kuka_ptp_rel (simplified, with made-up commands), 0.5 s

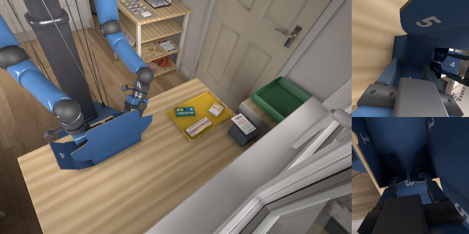R joints -14 8 84 0 -91 -76, 478 -117 80, 3 0 -100, 100 -1 3, 73. L joints 0 -3 91 34 -72 -2, 475 99 88, 28 -53 -80, -1 -84 55, 64. Torso joints 777. Base. Camera 953 -127 834, -41 45 -79, 60 79 14

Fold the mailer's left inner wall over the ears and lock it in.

R: PTP_REL {A1 0.02, A2 0.04, A3 -0.08, A4 0.01, A5 0.01, A6 -0.02}
R: GRIP(73.1)
L: PTP_REL {A1 -12.89, A2 -4.76, A3 1.85, A4 -24.10, A5 19.17, A6 15.71}
L: GRIP(54.2)
